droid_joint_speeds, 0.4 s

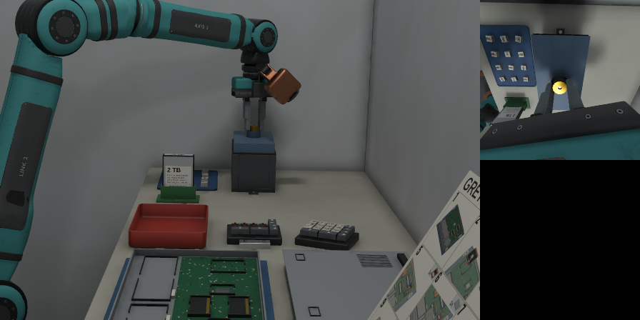R joints -26 12 87 0 82 114, 702 318 154, 0 0 -100, 100 4 0, 25. Camera 227 -1626 501, 22 95 -21, 98 -22 2

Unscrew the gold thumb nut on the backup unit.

[0.00, 0.00, 0.00, 0.00, 0.00, -2.07, 1.00]
